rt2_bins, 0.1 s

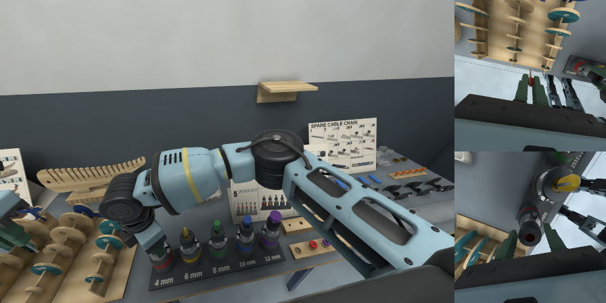R 332 147 149, 0 0 -100, -78 -62 0, 54. L 329 387 274, 0 1 -100, -1 -100 -1, 10. Base. Head -10 36. Camera 105 -16 604, 80 -15 -58, -18 -98 0

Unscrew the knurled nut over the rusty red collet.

0 128 128 128 128 128 87 129 128 128 128 128 128 128 255 128 128 128 128 128
